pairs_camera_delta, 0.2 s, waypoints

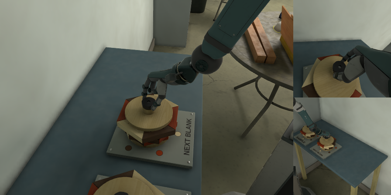R 10 13 706, -33 83 45, -52 -55 65, 24, tips 17 21 124, 16 74 125, 6 45 63. Base. Camera 631, -1 -75 -66

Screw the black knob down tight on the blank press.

position x=+0 y=-1 z=-1 rotation rx=-0.3 ry=+0.0 rz=+0.3 grip=-15 thumb thumb_x=+6 thumb_y=+40 thumb_z=-16 index index_x=+5 index_y=-41 index_z=-17 middle middle_x=+0 middle_y=+0 middle_z=+0 | base forward=+0 left=+0 turn_left=+0.0
